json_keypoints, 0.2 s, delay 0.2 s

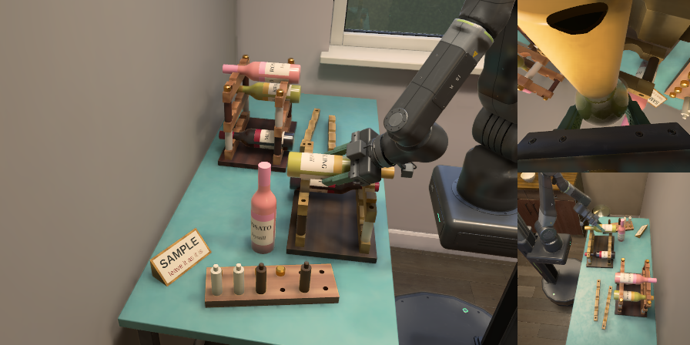R 448 112 201, 76 -29 -58, -5 87 -49, 57. Base. Camera 452 985 757, 15 -82 -55, -98 -19 1
{"arm": {"points": [357.3, 147.1, 271.2, 449.9, 78.4, 220.2, 446.4, 145.7, 182.0]}, "base": [0.0, 0.0, 0.000]}

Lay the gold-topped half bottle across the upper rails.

{"arm": {"points": [356.5, 147.2, 264.3, 449.0, 82.8, 211.2, 446.1, 141.4, 177.9]}, "base": [-0.1, 0.2, 0.000]}
